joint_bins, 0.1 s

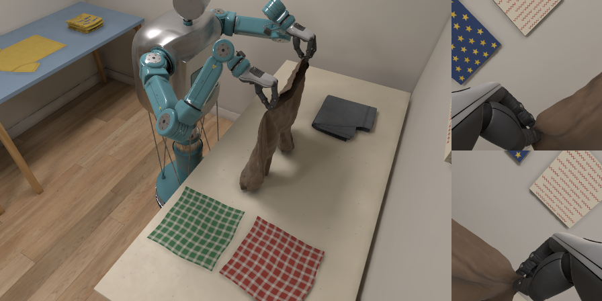R joints 81 42 -33 115 46 -102 42, 549 -247 1223, 34 0 -94, 94 0 34, 0, tips 16 35 124, 22 49 125, 5 46 125. L joints 91 20 -49 109 36 -110 56, 550 95 1223, 33 0 -94, -94 0 -33, 0, tips 16 -34 124, 21 -46 124, 3 -43 123. Torso joints 308. Base. Camera 833 -1048 1852, -35 62 -71, 87 49 0

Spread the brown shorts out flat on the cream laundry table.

132 127 128 125 125 130 126 0 128 128 128 128 128 128 128 128 128 133 128 126 124 128 131 127 0 128 128 128 128 128 128 128 128 128 128 128 128 128
